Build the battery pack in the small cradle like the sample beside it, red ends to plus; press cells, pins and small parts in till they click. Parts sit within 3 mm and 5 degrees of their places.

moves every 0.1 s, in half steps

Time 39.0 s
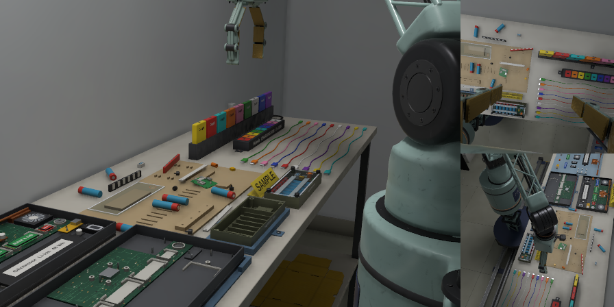C516 R512545632500600500541500591176e544408531

hold
B500498502
B500492508
B500483515
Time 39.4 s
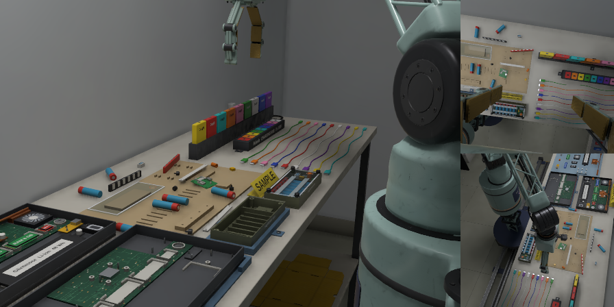C516 R510545633500600500540500592176e544408532

B500475522
B499467529
B498459536
B497452542
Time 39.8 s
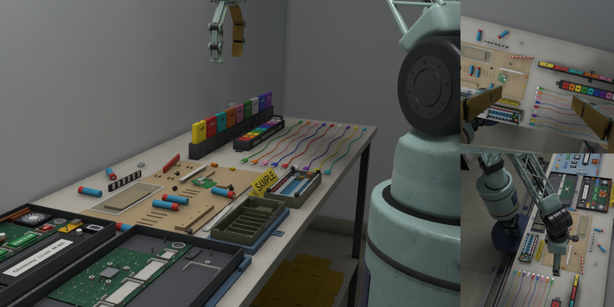C516 R497545639500600500531500595176e541408541

B495447546
B493443548
B491439551
B487438553
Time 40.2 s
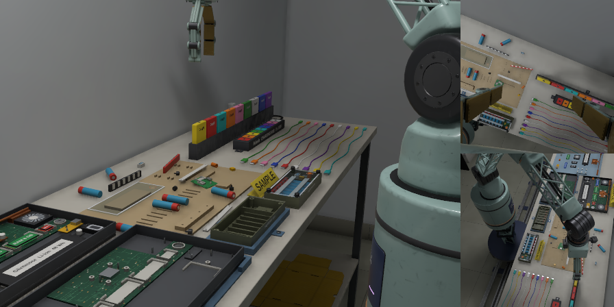C516 R479545647500600500516500599176e536408556

B484437553
B483437552
B480441550
B478445547
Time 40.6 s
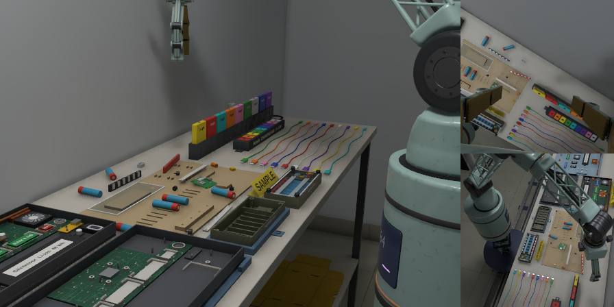C516 R464545651501600500500500600176e534409570

B479450543
B480456538
B482463532
B484471525
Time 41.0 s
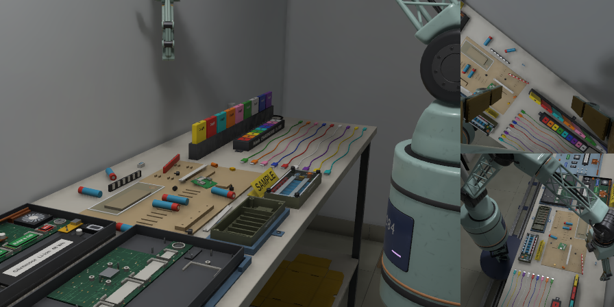C516 R455545652500600500489500599176e534408580

B488480519
B493488511
hold
B500499501
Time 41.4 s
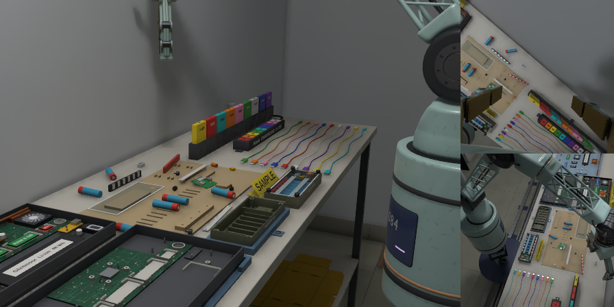C516 R454545652500600500486500599176e534408584

B500499501
B498498502
B497497503
B497496504
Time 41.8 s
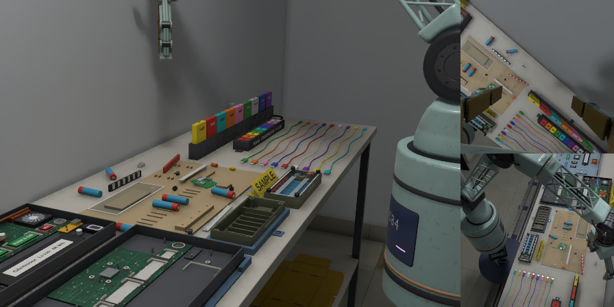C516 R453545652500600500486500599176e534408584

B497495504
B497494505
B496494506
B495493506
